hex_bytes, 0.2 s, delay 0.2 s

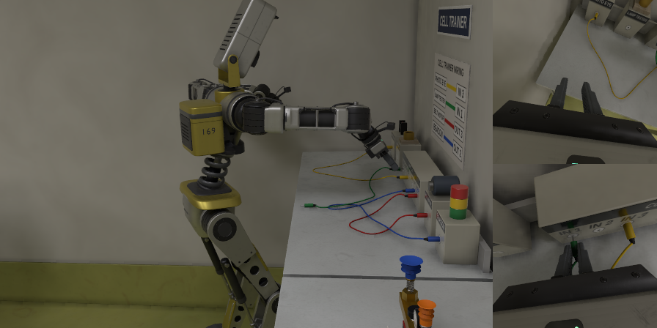R 512 545 1802, 61 79 -9, -15 0 -99, 12. L 198 448 2167, 72 69 2, 2 0 -100, 28. Base. Camera 600, -1 27 96, 100 5 0

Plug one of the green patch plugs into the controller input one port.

84680082D800800800FFF800800800800800800BF3800800800
